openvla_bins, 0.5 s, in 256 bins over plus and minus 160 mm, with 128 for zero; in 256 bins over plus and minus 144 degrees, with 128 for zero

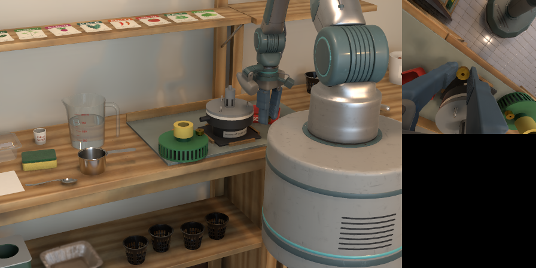R 192 -44 2032, -2 91 41, -69 28 -66, 24. Base. Camera 867, 2 -91 -41

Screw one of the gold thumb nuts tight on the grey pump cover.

76 88 105 128 144 135 51 128 128 128
